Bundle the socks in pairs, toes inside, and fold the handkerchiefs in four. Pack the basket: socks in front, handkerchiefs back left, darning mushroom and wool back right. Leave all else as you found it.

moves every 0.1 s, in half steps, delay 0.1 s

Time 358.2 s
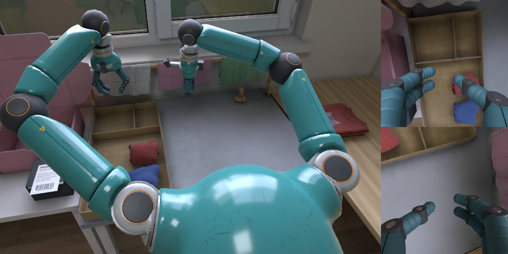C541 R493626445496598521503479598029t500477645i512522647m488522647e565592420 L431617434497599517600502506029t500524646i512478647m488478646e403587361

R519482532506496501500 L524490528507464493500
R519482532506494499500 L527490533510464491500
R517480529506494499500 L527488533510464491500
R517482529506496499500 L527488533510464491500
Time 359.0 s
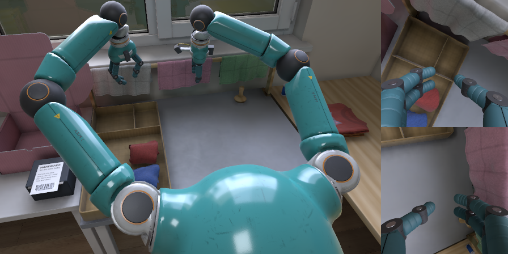C541 R501617458495595530497470595029t500477645i512523647m488522647e570590420 L443613448497596528581486556029t500524646i512478647m488478646e411583369

R519482532506494501500 L529490533508466491500
R517482529506496501500 L529488533510464491500
R517482531508496499500 L529490533510464491500e524504526
R515484533506496499500 L527490533510464491500e526506529
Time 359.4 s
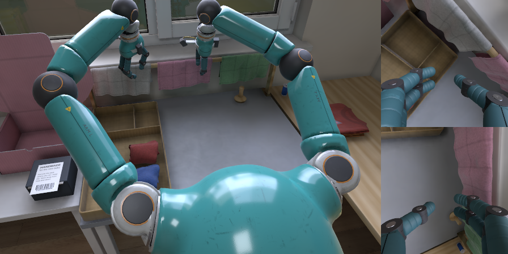C541 R505613465493594534493466594029t500477645i512523647m488522647e572589420 L449610455495594533562477575029t500524646i512478647m488478646e417581373

R514486535506496499500 L527492535508464491500
R512490535504494499500 L528492537508464489500
R510492536502494498500 L530496539508464489500
R508494538502496498500 L530498541506464489500
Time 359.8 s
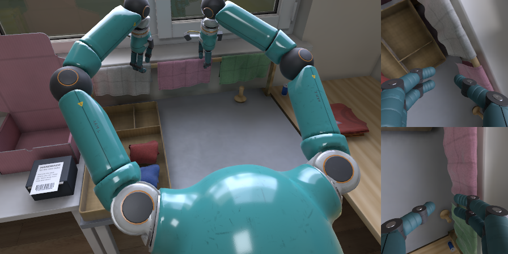C541 R508611473493593537489463592029t500477645i512523647m488522647e572588419 L455608463493593537538468587029t500524646i512478647m488478646e424581379

R508494540504496499500 L529500543504466487500
R506496539502496498500 L531502544507466485500
R506496539502496498500 L531502544506466487500
R506496539502496498500 L531500544506466487500
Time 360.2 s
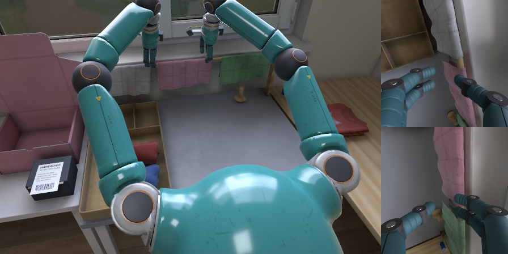C541 R509609482493592538486461591029t500477645i512523647m488522647e568588419 L462609473493592538510462592029t500524646i512478647m488478646e435581386

R508496540502496498500 L530500541506466487500
R505496531502496498500 L525500535504472488500
R502496523 L518500527503480492500
R502496512502498498500 L510500514503488496500
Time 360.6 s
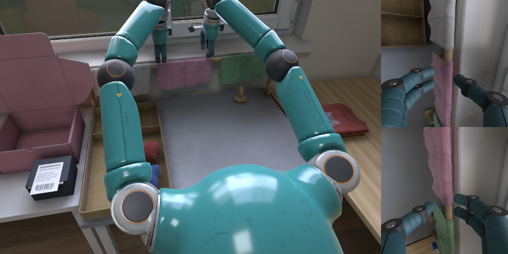C541 R510609489492592539483460590029t500477645i512523647m488522647e561588417 L468609481492592539486460591029t500524646i512478647m488478646e448583392

L503500505
R500500500502500500500
hold
hold
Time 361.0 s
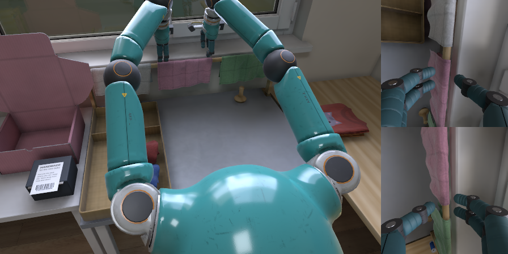C541 R510608490492591540482459590029t500477645i512523647m488522647e559588417 L468609482492591540482459590029t500524646i512478647m488478646e452583393

Rt500502500i500497500m500498500 Lt500497500i500502500m500502500
R498504502t500503499i500497499m500497499 L500504502t500495498i500504499m500503499
R497508504t500502500i500498500m500498500 L501508504t500498500i500502500m500502500
R499510506t500503499i500497499m500496499 L501510506t500494498i500505499m500504499
R499510506t500500501i500499501m500500501 L501510506t500501501i500500501m500500501
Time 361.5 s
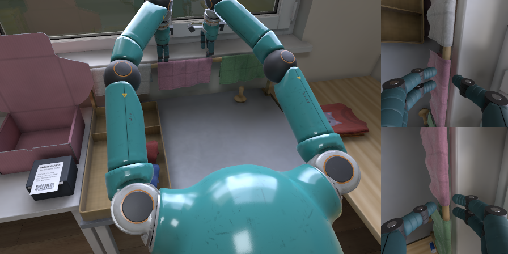C541 R510609491492591540482459590025t500479645i512520646m488520646e560589417 L469609483492591540482459590023t500520645i512480646m488480646e452584393

R499510504t500503499i500497499m500497499 L501510506
R499510504t500499501i500501501m500501501 L501510506i500498500m500499501
R499510504i500501500m500501500 L501510506
R499512504 L501510504
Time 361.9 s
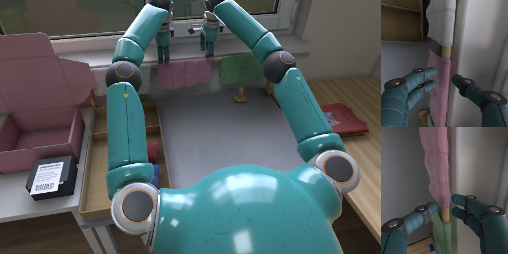C541 R510611492492591540482459590021t500480645i512519646m488518646e560590418 L469612484492591540482459590023t500521645i512481647m488480647e452585394

R499510504 L499510504
R499510506 L499510506
R497510506 L499510506
R497510504 L501510506
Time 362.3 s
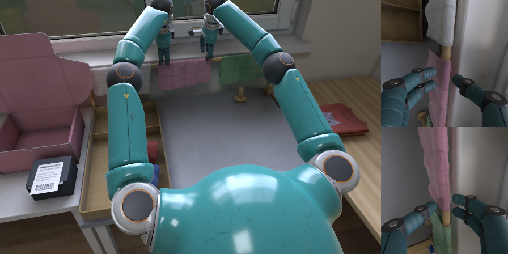C541 R510614493492591540482459590024t500479646i512520646m488520647e560591418 L469614485492591540482459590024t500521646i512480646m488480647e452586395

R499510504 L501510504
R501510504 L501510504
R499510504 L499510506
R499510504 L499510506
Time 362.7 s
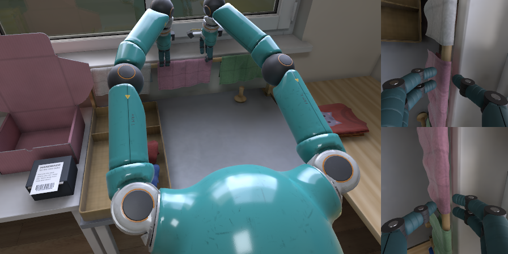C541 R510616494492591540482459590024t500479646i512520646m488520647e560593419 L469616486492591540482459590024t500521646i512480646m488480647e453587396

R499510504 L501510504
R499510506 L501510504
R497510506 L499512504
R497510504 L497510504
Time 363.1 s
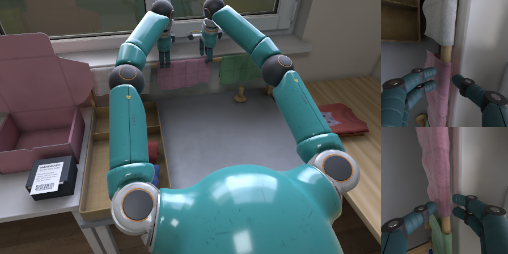C541 R509618495492591540482459590024t500479646i512520646m488520647e559594419 L469618487492591540482459590024t500521646i512480646m488480647e453589396

hold
hold
L502500500
hold
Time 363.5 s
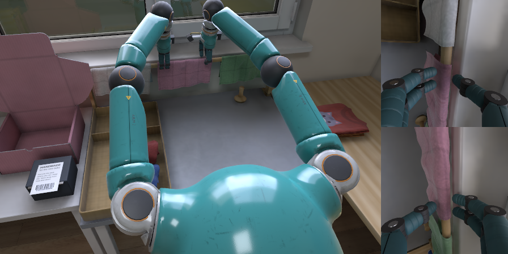C541 R509619495492591540482459590024t500479646i512520646m488520647e559594420 L469619488492591540482459590024t500521646i512480646m488480647e453589397

hold
R500504502 L500504502
R499508504 L499508504
R499510504 L499510504
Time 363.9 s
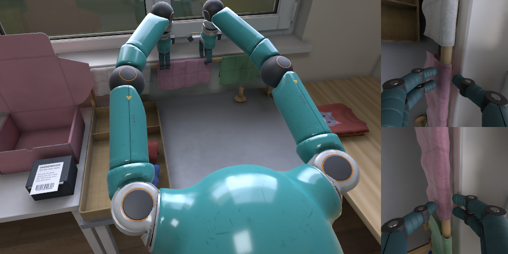C541 R509620496492591540482459590024t500479646i512520646m488520647e559595420 L469620488492591540482459590024t500521646i512480646m488480647e453590397

R500508502 L499506504
hold
L500502500
hold
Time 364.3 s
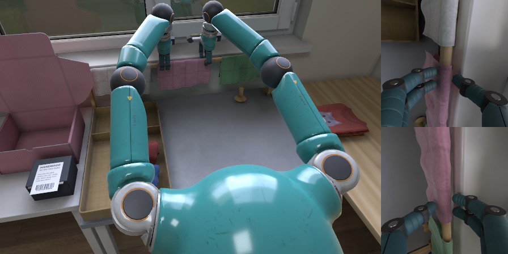C541 R509621496492591540482459590024t500479646i512520646m488520647e559595420 L469621489492591540482459590024t500521646i512480646m488480647e453590397

hold
Rt500504500i500496500m500496500 Lt500496500i500504500m500504500
Rt500504499i500498499m500497499 Lt500496499i500502500m500503499
Rt500501500i500499500m500499500 Lt500499500i500500501m500501500
Rt500501500i500499500m500499500 Lt500499500i500501500m500501500
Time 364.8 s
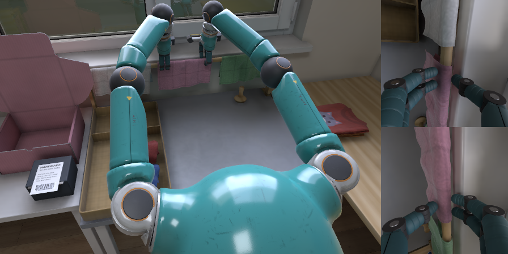C541 R509621496492591540482459590020t500481645i512518646m488518647e559595420 L469621489492591540482459590020t500519645i512482646m488482647e453590397

Rt500504499i500497500m500497500 Lt500496499i500503499m500503499
Rt500499500i500501500m500501500 Lt500499500i500501500m500501500
Rt500503499i500498499m500498499 Lt500497499i500503499m500503499
Rt500499500i500501500m500499500 Lt500495498i500504499m500504499
Rt500504499i500497499m500497499 Li500505499
Rt500503501i500497501m500497501
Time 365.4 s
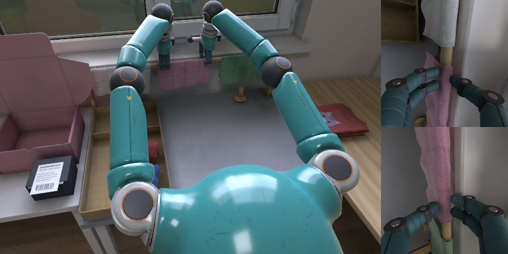C541 R509621496492591540482459590016t500484645i512517646m488516646e559595420 L469621489492591540482459590014t500516645i512484646m488485646e453590397

R500500502m500496501 Lt500496499
Ri500497501 Lm500503499
Rt500502499i500499499m500498499 Lt500496499
Rt500507498i500496499m500495498 Li500503499m500503499
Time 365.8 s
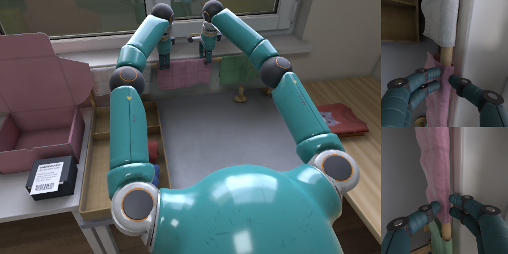C541 R509621496492591540482459590012t500485646i512514647m488514647e559595420 L469621489492591540482459590012t500515644i512486646m488486646e453590397

Rt500508497i500495498m500494497 Lt500495498
Rt500507498i500496499m500495498
hold
Lt500496499
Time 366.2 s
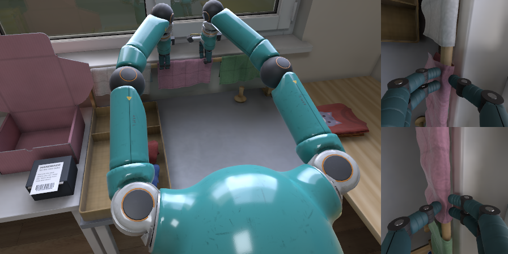C541 R509621496492591540482459590009t500487645i512513646m488513646e559595420 L469621489492591540482459590011t500515644i512486646m488486645e453590397

Li500502500m500502500
hold
Lt500497499
Lt500496499
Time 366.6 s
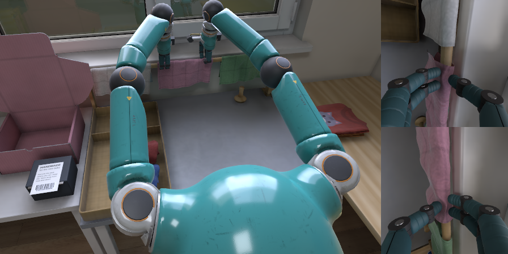C541 R509621496492591540482459590009t500487645i512513646m488513646e559595420 L469621489492591540482459589011t500514644i512486646m488486646e453590397

Li500503499m500503499
Lt500495499
Lt500496499
hold
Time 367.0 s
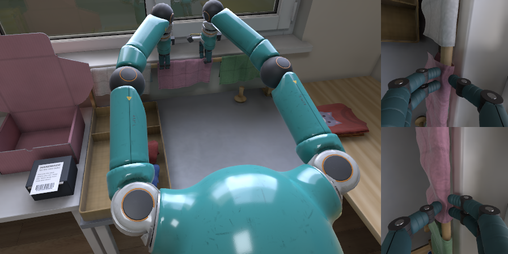C541 R509621496492591540482459590009t500488645i512513646m488513646e559595420 L469621489492591540482459589011t500514645i512486646m488486646e453590397

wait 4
R500504502
hold
hold
R500502502
hold
R500504502
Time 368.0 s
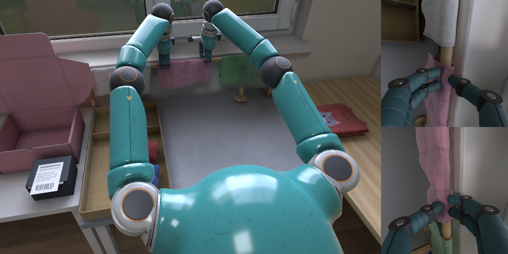C541 R509620496492591540482459590007t500488645i512512646m488513646e559595420 L469621489492591540482459589011t500514645i512486646m488486646e453590397

Rm500496499
R502504502
hold
R500504502
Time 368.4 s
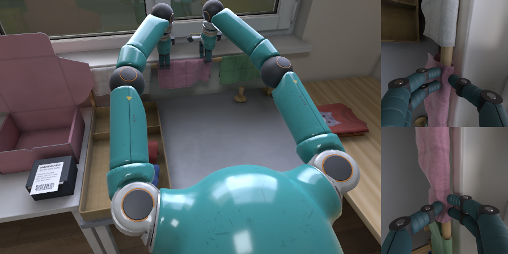C541 R509620496492591540482459589006t500489645i512512646m488512646e559595420 L469621489492591540482459589011t500514645i512486646m488486646e453590397

hold
R500502502
hold
R500504502i500498499
Rt500504498i500497499m500496499
Rt500505498
Rt500506498i500496499m500495499
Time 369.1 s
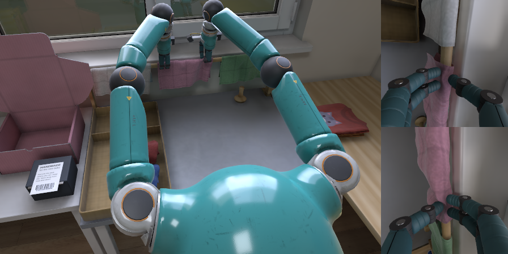C541 R509620496492591540482459589004t500490644i512511645m488511646e559595420 L469621489492591540482459589011t500514645i512486646m488487646e453590397

Rt500506498i500496499m500494498
Rt500506498i500495499m500494498
Rt500507497i500494498m500493498
Rt500507497m500493498
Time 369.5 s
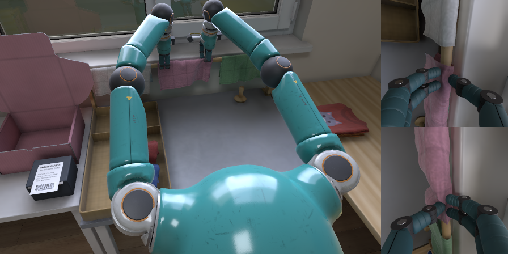C541 R509620496492591540482459589000t500492644i512510645m488510645e559595420 L469621489492591540482459589011t500514645i512486646m488487646e453590397

Rt500508496i500493497m500492497
Rt500509496i500492497m500491497
Rt500510496
Rt500510495i500492497m500491497
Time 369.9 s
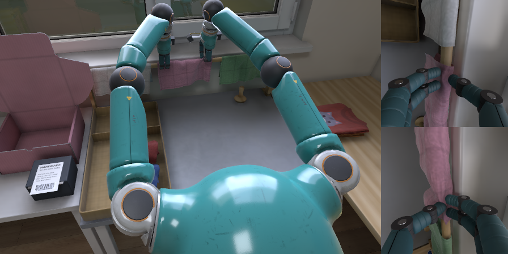C541 R509620496492591540482459589000t500493643i512509645m488509645e559595420 L469621489492591540482459589011t500514645i512486646m488487646e453590397

Rt500511494i500491496m500490496
Rt500512494i500490496m500489496
Ri500489496
Rt500513493m500488495
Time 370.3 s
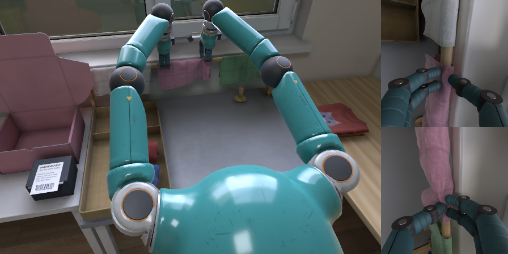C541 R509620496492591540482459589000t500494643i512509645m488508645e559595420 L469621489492591540482459589011t500514645i512486646m488487646e453590397

Rt500514493i500488495
Rt500515492m500487494
Ri500488494
Rt500514492i500488494m500487494
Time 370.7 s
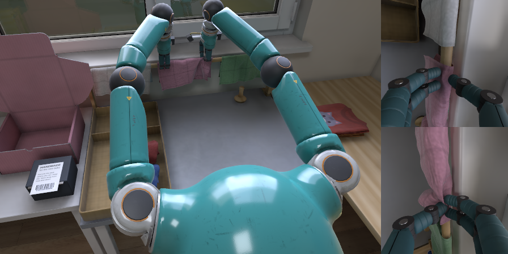C541 R509620495492591540482459589000t500496643i512507645m488507645e559595420 L469621489492591540482459589011t500514645i512486646m488487646e453590397

hold
Ri500488495
hold
hold
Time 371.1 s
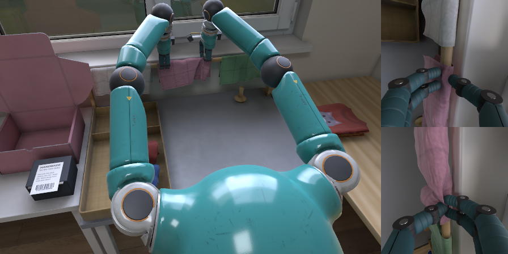C541 R509620496492591540482459589000t500496643i512507644m488507645e559595420 L469621489492591540482459589011t500514645i512486646m488487646e453590397

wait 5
Rt500521487i500482491m500481491
Rt500522486i500481491m500481490
Rt500522485i500481490m500480490 L500502502
Rt500523485i500480490
Rt500523484m500479489
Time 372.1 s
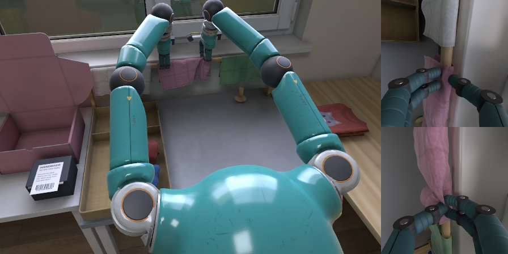C541 R509619496492591540482459589000t500497642i512506644m488506645e559595420 L469621489492591540482459590011t500514645i512486646m488487646e453590397

Ri500480489 L500500500t500495498i500503499m500503499
Lt500494498i500504499m500504499
Lt500493498i500504499m500504499
Lt500493498i500505499m500504499
Rt500523484 L500500502t500493497i500505498m500505498
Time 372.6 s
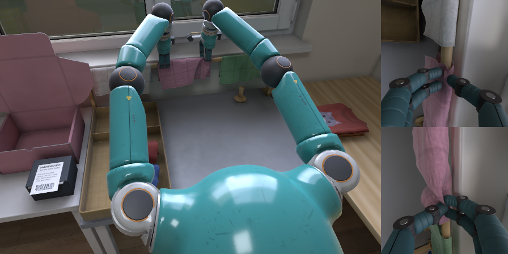C541 R509619496492591540482459589000t500497642i512506644m488506645e559595420 L469620488492591540482459589006t500512644i512488646m488489645e453590397

Lt500492497i500506498m500505499
Lt500492497i500506498m500505499
L500504502m500505498
L500504502t500493497i500506498m500507498
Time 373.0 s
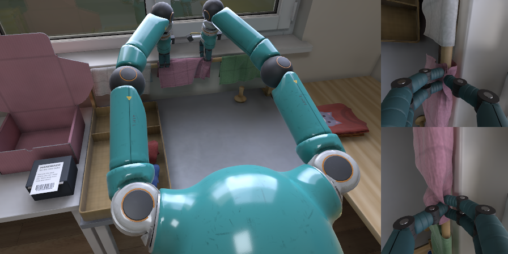C541 R509619496492591541482459589000t500497642i512506644m488506645e559595420 L469620488492591540482459590000t500507643i512491645m488491645e453590397

Lt500492497i500507498
Lt500491496i500507497m500508497
Lt500490496i500508497m500509497
Lt500489495i500509497m500510496
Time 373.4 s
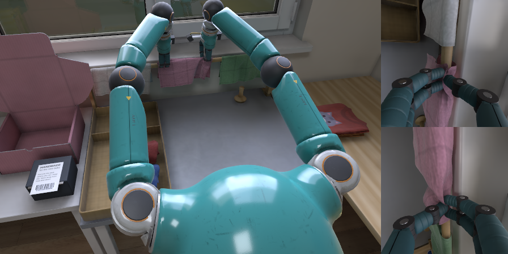C541 R509619496492591541482459589000t500497642i512506644m488506645e559595420 L469620488492591540482459590000t500507643i512492645m488491645e453590397

hold
Lt500487494i500510496m500511495
Lt500486493i500511495m500512495
hold
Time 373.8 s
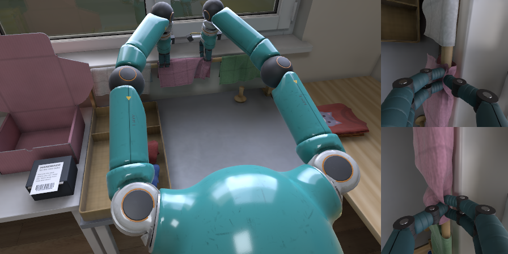C541 R509619496492591541482459589000t500497642i512506644m488506645e559595420 L469620488492591540482459590000t500507643i512492645m488492645e453590397

R502508502 L499504504t500485492i500512494m500513494
R502506502 L500502502t500484492m500514494
R500504500 Lt500483491i500513494
R500502500 L500500502i500514494m500515493
R502500500 L500496500t500482490m500516492
R500498498 L500494498i500515493m500517492
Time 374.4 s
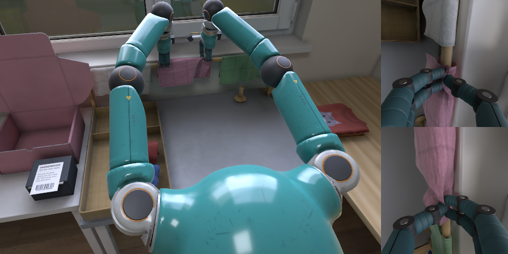C541 R509619495492591540482459589000t500497642i512506644m488506645e559595420 L469620488492591540482459590000t500507643i512493645m488491646e453589397

R501492496 L501490496t500481489i500516493
R501486496 L501486496502500500500t500480488i500516492m500518491
R501478496504500501500 L501480496504500501500t500479488i500517492
R501472496508500501500 L501472496508500501500t500479487i500517491m500519490
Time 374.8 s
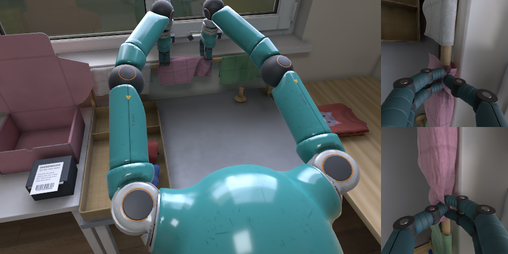C541 R509618495492591540482459590000t500497642i512506644m488506644e559594419 L469618487492591540482459589000t500506643i512493645m488491645e453588396

R502464498512500502500 L501464496512500502500t500478487i500518491m500520490
R502460498513500504500 L501460496512500502500t500477486
R501458496512500504500 L501460496512500502500t500477485i500519490m500521489
R501460494512500502500 L501460494514500502500t500476485
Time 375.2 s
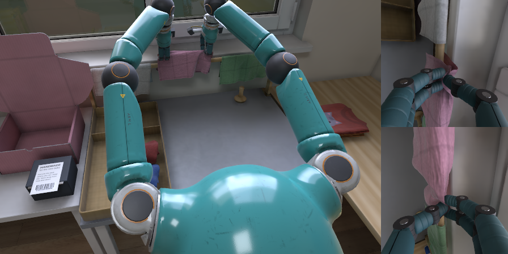C541 R509610494491588547483452586000t500497642i512506644m488505644e563591419 L469610487491588547483452586000t500506643i512493645m488492645e450585393

R502460490514500502500 L502460490514502502500t500475484i500520489m500522488
R502460488516500503500 L500460486514500502500
R502462486516500503500 L505460485516500503500t500475483i500521489m500523488
R505464485515500505500 L503464484516500503500t500476484
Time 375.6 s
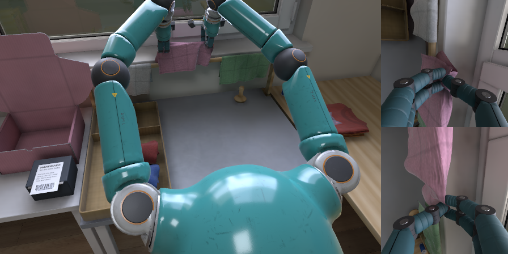C541 R510601493489582556484443581000t500497642i512506644m488505644e568588419 L470601485489582556484443581000t500504642i512494644m488493645e445580389

R505466483515500505500e537484496 L503468482516500503500
R506472479514500502500 L504474476513500504500e471490481
R505482470510500502500 L505482470510500504500e470500487
R506492464506500501500 L506492466506500501500e469508491
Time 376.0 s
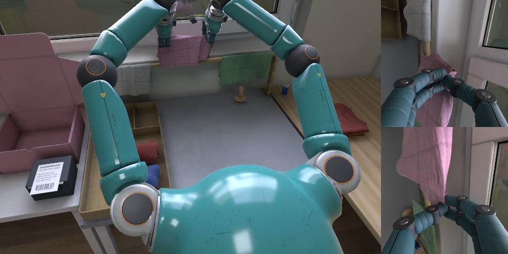C541 R511594489487575565486434574000t500497642i512506644m488505644e576585418 L470594481487575565486434573000t500504642i512494644m488494645e438577384

R508498463504500501500 L506498463504500501500e467510490
R509500461504500501500 L509500459504500501500e469512493
R509500459504500501500 L509500457504500501500e471510491
R507502461504500501500 L507500461504500501500e475508490
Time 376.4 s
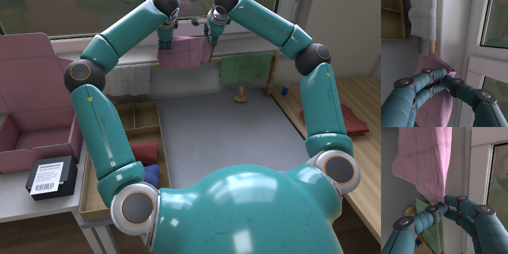C541 R512593481487572568486430570000t500497642i512506644m488505644e583584418 L472593473487572568486430570000t500504642i512494644m488494645e431579382

R505500468504500503500 L505500470504500501500e481506491
R504500478 L503502480e488504496
R504500490500500500500 L502500490e494504499
hold
